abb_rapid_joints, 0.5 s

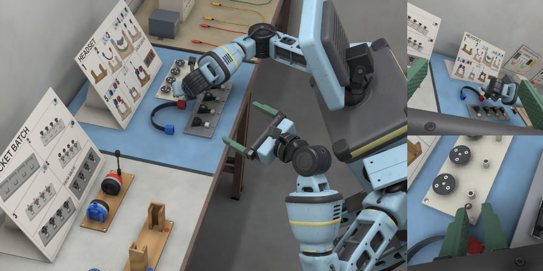R joints 121 50 -92 95 -133 108 116, 597 -439 53, 17 -70 -70, -97 -24 1, 18. L joints 98 48 -17 135 -107 63 49, 479 149 393, 67 -74 -7, -67 -64 36, 110. Torso joints 264. Base. Camera 684 1286 1350, -7 -75 -66, -100 7 3
T_ROB_R: MoveAbsJ [121.3,50.1,-92.2,94.5,-133.4,107.8,116.2], vmax, fine, tool0;
T_ROB_R: g_MoveTo 17.7;
T_ROB_L: MoveAbsJ [98.0,48.0,-16.6,134.8,-107.4,62.8,49.3], vmax, fine, tool0;
T_ROB_L: g_MoveTo 110.0;
Set_torso [264.3];
Set_base [0.0,0.0,0.0];

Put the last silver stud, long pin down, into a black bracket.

T_ROB_R: MoveAbsJ [123.7,46.0,-98.3,91.1,-135.2,109.2,120.0], vmax, fine, tool0;
T_ROB_L: MoveAbsJ [98.2,47.9,-16.5,134.7,-107.3,62.9,49.3], vmax, fine, tool0;
